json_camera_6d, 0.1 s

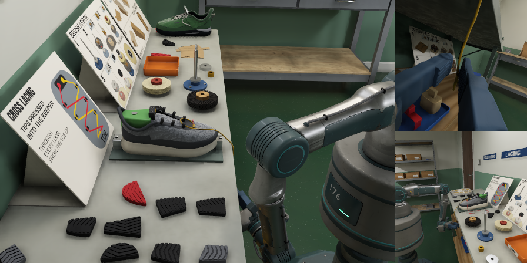R 95 170 1227, -50 -66 56, 85 -27 45, 15. Base. Camera 1502, 2 -84 -54
{"arm": {"position": [0.095, 0.170, 1.227], "rotation": [0.150, -0.704, -0.694, 0.850, -0.267, 0.454], "gripper": 0.015}, "base": [0.000, 0.000, 0.000]}

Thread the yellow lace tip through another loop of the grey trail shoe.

{"arm": {"position": [0.095, 0.170, 1.227], "rotation": [0.151, -0.705, -0.693, 0.850, -0.265, 0.455], "gripper": 0.015}, "base": [0.000, 0.000, 0.000]}
